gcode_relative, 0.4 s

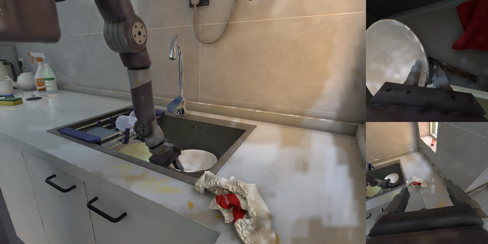R 400 40 1150, 33 80 -50, 94 -32 10, 94. L 128 527 668, 37 26 -89, -20 -92 -35, 32. Camera 490 -2 1097, -51 80 -33, 84 54 -1

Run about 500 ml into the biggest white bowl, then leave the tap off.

T2 G91 G1 X-9.6 Y-6.2 Z23.2
